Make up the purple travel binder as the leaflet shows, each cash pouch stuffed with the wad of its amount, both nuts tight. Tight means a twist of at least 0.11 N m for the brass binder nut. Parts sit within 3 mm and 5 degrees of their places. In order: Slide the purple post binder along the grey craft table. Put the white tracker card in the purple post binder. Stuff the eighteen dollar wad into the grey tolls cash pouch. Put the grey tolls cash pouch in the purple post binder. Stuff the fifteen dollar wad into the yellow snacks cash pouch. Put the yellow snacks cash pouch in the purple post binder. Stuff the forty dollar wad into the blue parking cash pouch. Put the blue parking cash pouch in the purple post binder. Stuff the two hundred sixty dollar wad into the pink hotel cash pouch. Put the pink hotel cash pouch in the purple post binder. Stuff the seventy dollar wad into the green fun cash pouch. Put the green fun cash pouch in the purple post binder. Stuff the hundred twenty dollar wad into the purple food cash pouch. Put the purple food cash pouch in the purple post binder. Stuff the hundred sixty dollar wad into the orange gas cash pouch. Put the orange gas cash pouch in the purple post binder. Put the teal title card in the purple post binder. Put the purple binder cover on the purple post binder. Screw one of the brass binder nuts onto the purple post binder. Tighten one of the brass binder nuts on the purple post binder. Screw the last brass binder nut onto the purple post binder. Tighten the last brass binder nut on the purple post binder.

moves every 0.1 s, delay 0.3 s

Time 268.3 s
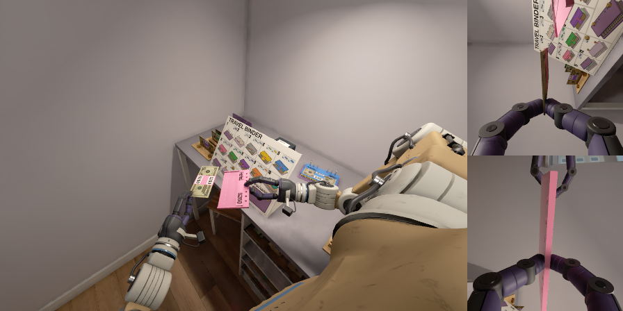C539 R510609349403505525496400508000t500494644i500508646e603556326 L464608338515503599506600496000t500505644i500494646e421599223 E460539

hold
hold
hold
R501499499
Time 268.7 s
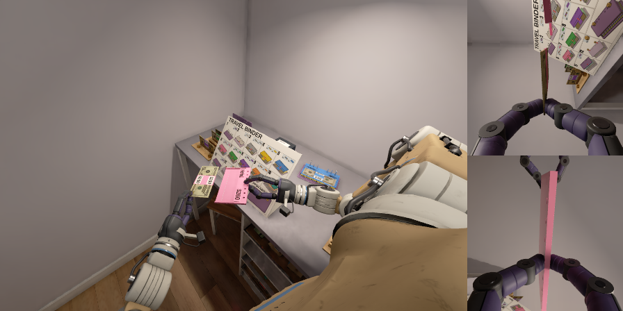C539 R510608350404504529499400509000t500494644i500508646e603556325 L464608338515503599506600496000t500505644i500494646e421599223 E460539

hold
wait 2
R496499499500499502500
R491500500501499504500
R487500502501499505500
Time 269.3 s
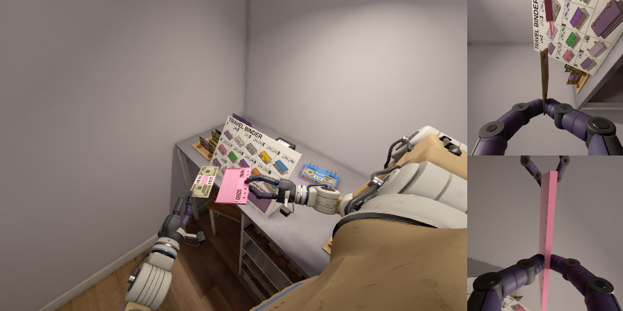C539 R511608350404504529499400509000t500494644i500508646e603556325 L464608338515503599506600496000t500505644i500494646e421599223 E460539

R485499502501500505500
R485498501
R488496500
R491494500
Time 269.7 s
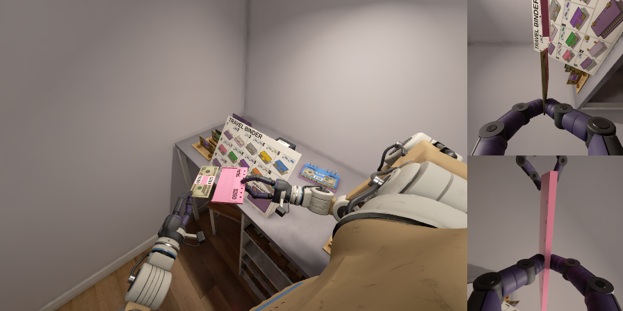C539 R506608351404497528505400508000t500494644i500508646e600562326 L464608338515503599506600496000t500505644i500494646e421599223 E460539

R491494500
R491497500
R489498500
R486499500
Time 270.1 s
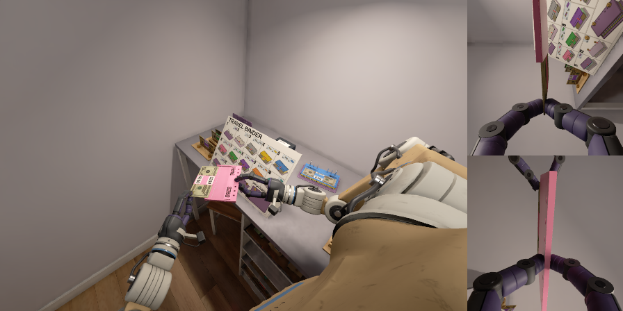C539 R501607352404497528506400508000t500494644i500508646e599564326 L464608338515503599506600496000t500505644i500494646e421599223 E460539

R484500500
R485501500
R488500500t500526484i500456464
R493500499 Lt500473482
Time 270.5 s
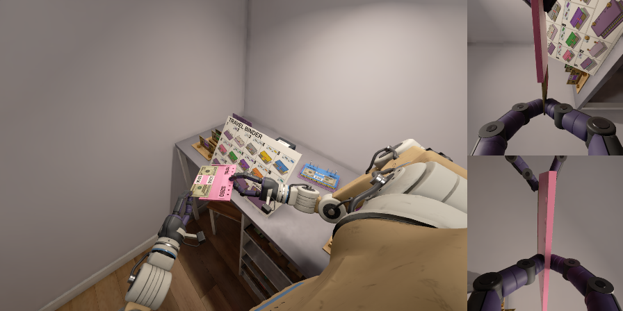C539 R496608352404497528506400508000t500494644i500508646e597566327 L464608338515503599506600496000t500505644i500494646e421599223 E460539

hold
hold
R500498499
hold
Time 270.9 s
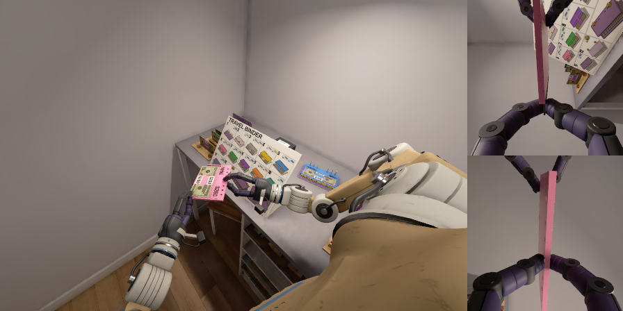C539 R493608353404497528506400508000t500494644i500508646e595568327 L464608338515503599506600496000t500505645i500494646e421599223 E460539

hold
R500498499
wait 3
Lt500485492i500525486
Lt500501500i500501500
Lt500502500i500498500
Lt500503500i500496500
Lt500506500i500494500
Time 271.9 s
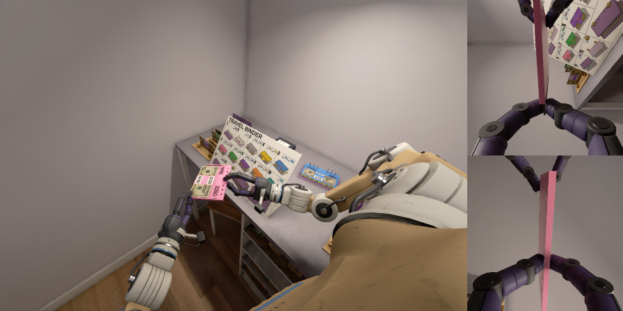C539 R493608353404497528505400508000t500494644i500508646e595568327 L464608338515503599506600496000t500506645i500494646e421599223 E460539

Lt500507500i500493500
Lt500505501i500495501
hold
L502498497499500500500i500499500e499497504
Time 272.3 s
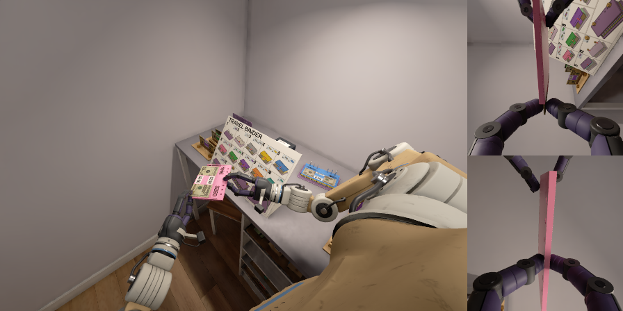C539 R493608353404497528505400508000t500494644i500508646e595568327 L464608338515503599506600496006t500512645i500489646e421599223 E460539

L506498496498500500500
L510497495497500500500
L512497494496499501500
L509497494
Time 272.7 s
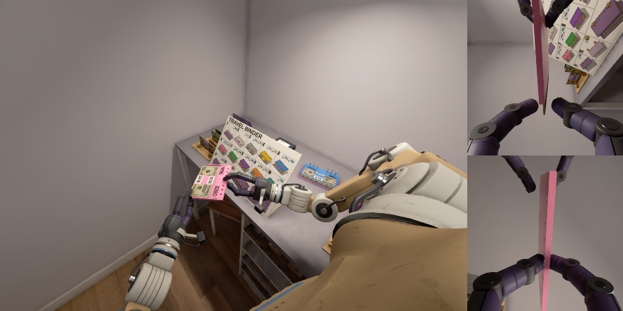C539 R493608353404497528505400508000t500494644i500508646e595568327 L465608337515504599506600495014t500515646i500485647e421598223 E460539

L504498496499500500500
hold
hold
hold
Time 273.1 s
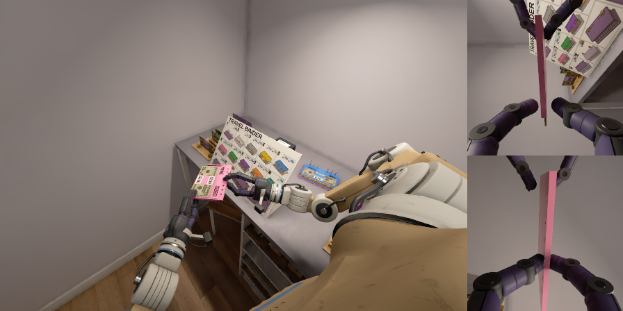C539 R493608353404497528506400508000t500494644i500508646e595568327 L469608336514509599505599491014t500515646i500485646e422599224 E460539

hold
Lt500495500i500504500
hold
Lt500495500i500504500
Lt500495500i500505500
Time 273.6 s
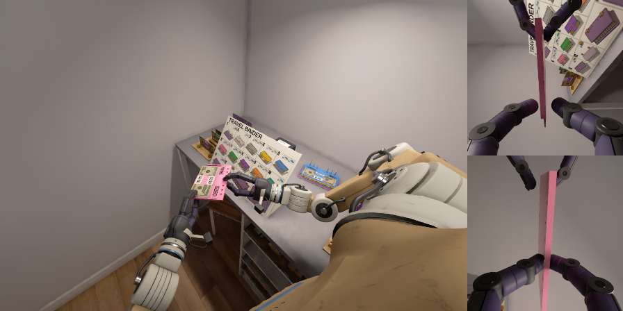C539 R493608353404497528506400508000t500494644i500508646e595568327 L469608336514509599505599490013t500515646i500485646e422599224 E460539

Lt500495500i500505500
Lt500495500i500505500
Lt500497498i500505498
Rt500526484i500456463 Lt500486492i500522488
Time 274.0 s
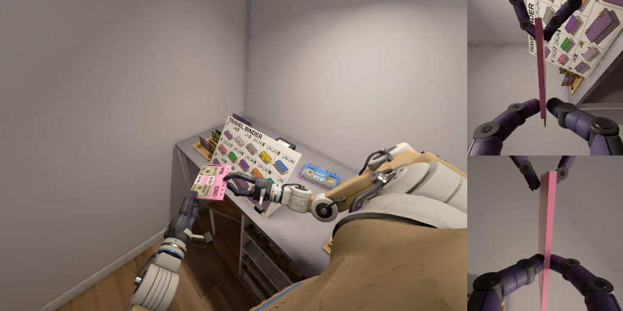C539 R493608353404497528505400508000t500494644i500508646e595568327 L469608336514509599506599490002t500508646i500490647e422599224 E460539

Lt500475483i500537474
Lt500470479i500542467
hold
Rt500514493i500474485
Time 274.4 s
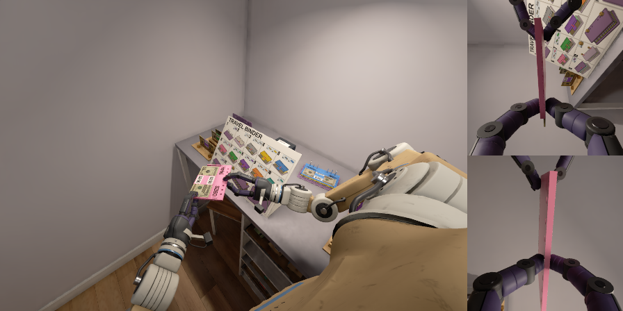C539 R493608353404497528506400508000t500494645i500508646e595568327 L469608336514509599506599490000t500506645i500492646e422599224 E460539

Rt500501500i500499500 Lt500472481
Rt500498500i500502500
Rt500496500i500504500
Rt500490499i500509499
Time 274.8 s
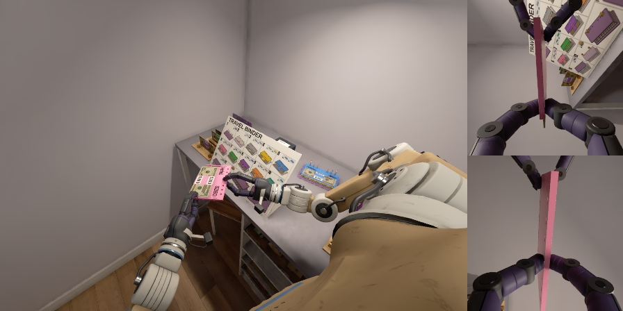C539 R493608353404497528506400508000t500492645i500509646e595568327 L469608336514509599506599491000t500505645i500493646e422599224 E460539

Rt500488500i500510500
Rt500489500i500507500
Rt500496501
R501499498t500500501
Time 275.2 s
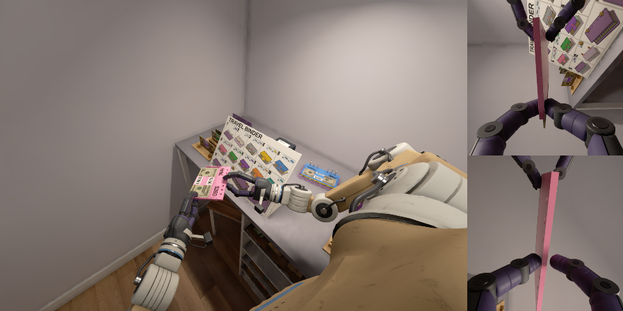C539 R493608353404497528506400508017t500483645i500517646e595568327 L469608336514509599506599490000t500505645i500492646e422599224 E460539

R504499497
R509499496 L500498498501500503500
R513499494 L500498498501501508500
R513498494500498498500 L500498499503501518500
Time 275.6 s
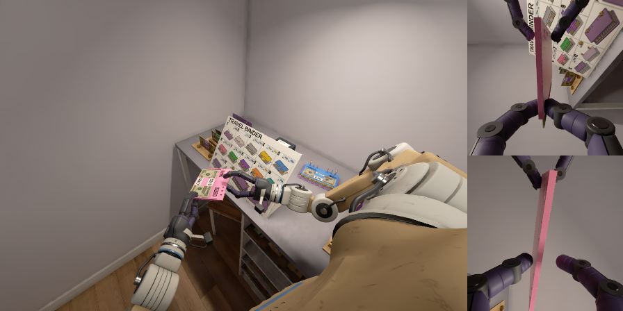C539 R493608353404497528506400508024t500479646i500520646e596568327 L469608336514509599505599490000t500505644i500492646e422599224 E460539

R506497495499497494500 L500498499505502530500
R500496497498496491500 L500499498506504540500
R496495497497494489500 L499499498507504546500e489483516
R494495497497494488500 L499498499507504549500
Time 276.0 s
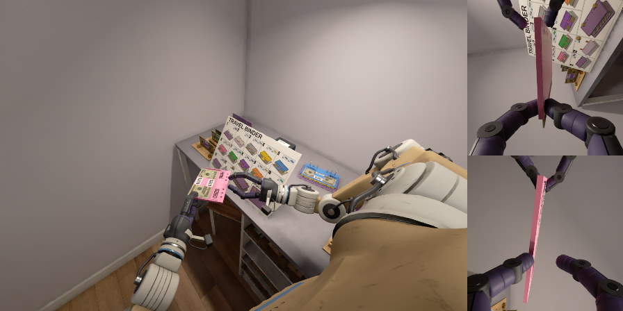C539 R498608351404501526501400509024t500479646i500520646e598563327 L469608336514509599480598494000t500505644i500492646e421597226 E460539

R493494497497494488500 L500498499507504551500
R491493496497493488500 L501498498507505551500
R489492494497493487500 L501498498508505551500e495479518
R487492494497494487500 L500498498508505549500
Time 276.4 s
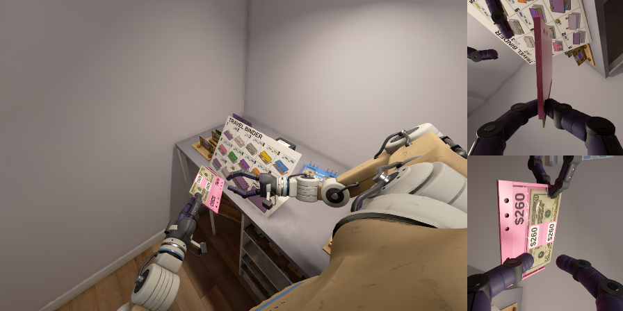C539 R496608351403517519485402512024t500479646i500520646e600554328 L469608336514509599422563505000t500505644i500492646e417590232 E460539

R484491494497494487500 L499498498507504550500
R482490493497494488500 L500498498507504550500
R482490492497494488500 L500499499507504550500i500542467e502486511
R484492493498495489500 L500499499507504548500e502494505
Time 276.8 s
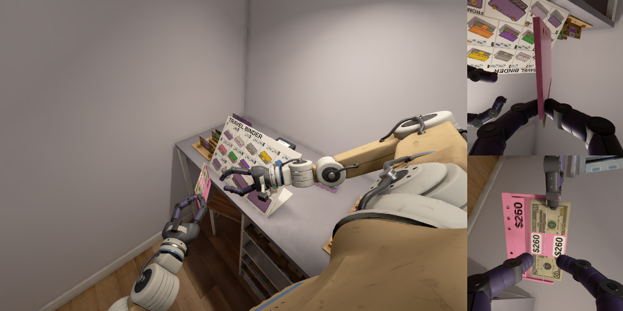C539 R490605349407535509467407514024t500479646i500520646e600549330 L469608336514509599401493515000t500505644i500492646e414582238 E460539

R487493494498496491500 L500498498507504545500e501499501
R491494495498497494500 L500498497506503535500e500500500
R494495496499498496500 L500498498504502524500e500502499
R497497497 L500498498502501513500
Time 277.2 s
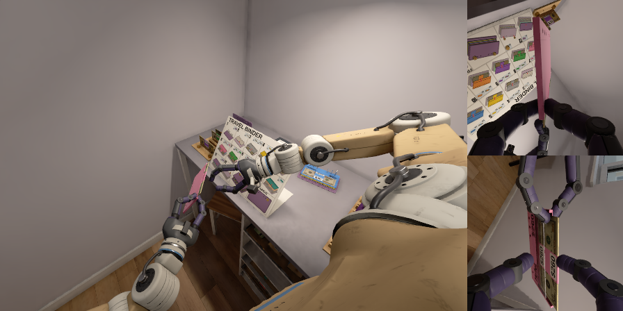C539 R484603346413548501452413515024t500479646i500520646e597550333 L469608336514509599430431516000t500505644i500492646e415578241 E460539

R499498498500499499500 L500499498501500505500
hold
hold
hold
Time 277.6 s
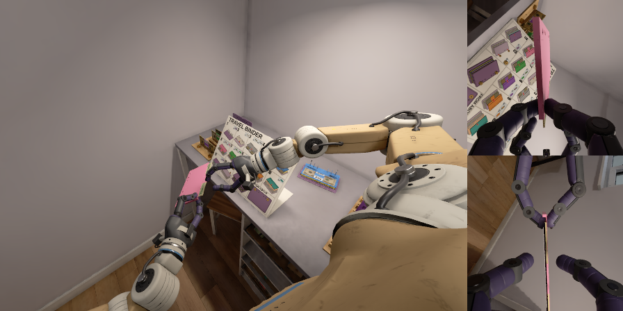C539 R482602346414552499449415515024t500479646i500520646e595550334 L469608336514509599449416515000t500505644i500492646e415578241 E460539

hold
R497499498501499500500t500505500i500496500
R493501498502498500500
R488504498504497500500t500505500i500496500
R485506497505496500500t500505500i500496500
R485507498504497499500t500505500i500496500
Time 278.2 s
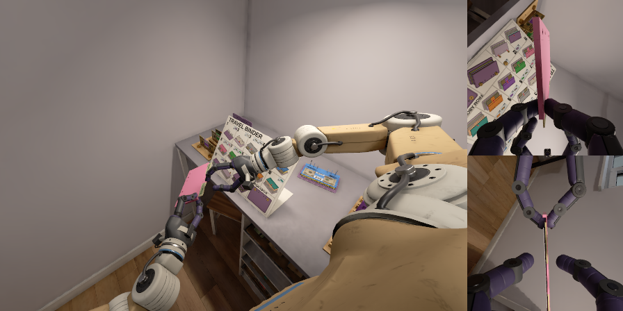C539 R481602346414552498449415514020t500482646i500518646e594552335 L469608336514509599448416515000t500505644i500492646e415578241 E460539

R485507498t500505500i500496500
R487506498t500505500i500496500
R490504497500500500500t500505500i500496500 L500498498
Rt500505500i500496500
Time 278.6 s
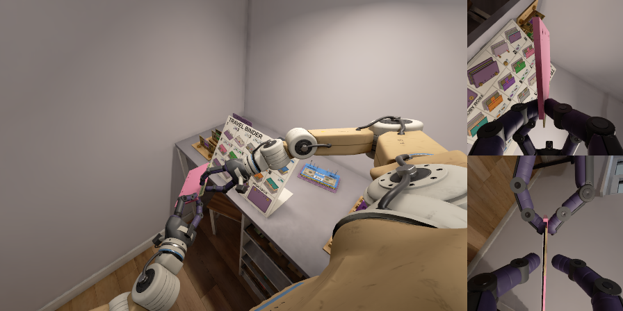C539 R475605345415552497448415507009t500488646i500514646e588557337 L469608336514509599448416515000t500505644i500492646e415578241 E460539

R499499498t500500499i500496500
Rt500499499i500498500
Rt500510495i500487494
Rt500523488i500472483 Lt500473482i500542466
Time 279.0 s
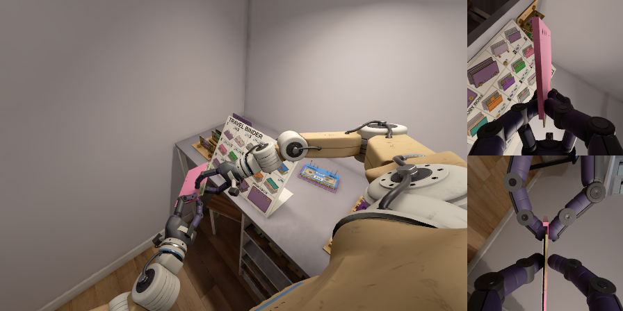C539 R472607345415552497448415507001t500493647i500510647e586559338 L469608336514509599448416515000t500505644i500493646e415578241 E460539

Rt500532479i500460469
Rt500531479i500459468
Lt500479487i500534476
Rt500529480 Lt500492496i500513494
